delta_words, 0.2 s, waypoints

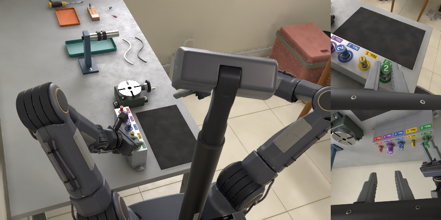R 123 851 961, -77 63 12, -4 15 -99, 31. L -8 999 843, 56 64 53, 69 0 -72, 17. Camera 1120, 7 70 71, 100 -9 0

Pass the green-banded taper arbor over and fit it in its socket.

R right 0 tipaway 0 L down 8 tipaway 0 close 17
